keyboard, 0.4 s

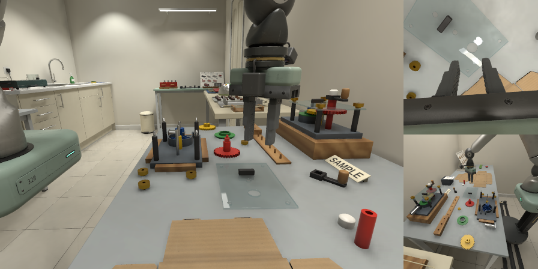R 106 112 374, 0 100 0, 75 0 -67, 32. Base. Camera 1029, 0 28 96, 100 1 0

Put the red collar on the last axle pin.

> d62 f12 s77
